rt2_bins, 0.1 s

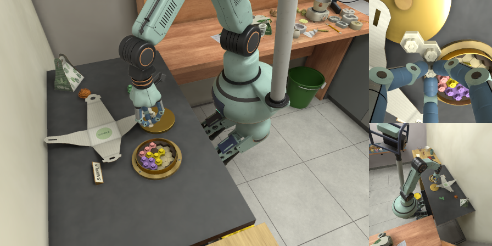R 376 220 90, -4 1 -100, -19 98 2, 10, tips 0 -12 146, 11 6 146, -12 7 146. Base. Camera 445 844 706, -20 -67 -71, -96 29 0

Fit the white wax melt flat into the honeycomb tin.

0 124 138 126 129 127 153 255 128 128 128 128 128 128 128 128 128 128 128 128
